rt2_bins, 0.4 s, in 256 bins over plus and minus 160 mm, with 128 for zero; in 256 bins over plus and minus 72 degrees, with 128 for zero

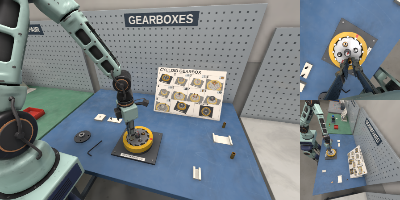R 333 -165 93, 1 0 -100, -69 -72 0, 14. Base. Camera -81 -398 584, 80 25 -54, 28 -96 -3

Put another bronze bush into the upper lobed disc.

0 128 129 121 128 128 128 242 128 128 128
